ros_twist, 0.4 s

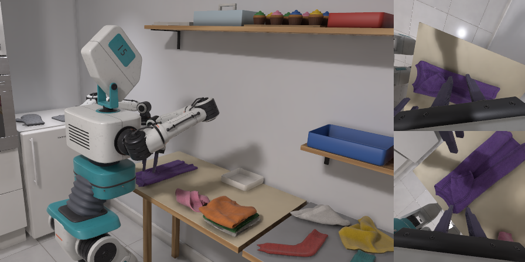R 291 8 868, 5 23 -97, 65 -74 -14, 38. L 419 172 875, 3 -11 -99, 88 48 -3, 41. Base. Camera -647 -1195 1514, 70 66 -28, 69 -72 4

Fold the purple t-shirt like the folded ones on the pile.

right_twist: {linear: {x: -0.018, y: -0.014, z: -0.014}, angular: {x: -0.04, y: -0.16, z: 0.57}}
right_gripper: {position: 0.038}
left_twist: {linear: {x: -0.119, y: -0.005, z: -0.011}, angular: {x: 0.06, y: -0.01, z: -0.43}}
left_gripper: {position: 0.041}
cmd_vel: {linear: {x: 0.000, y: 0.000}, angular: {z: 0.000}}
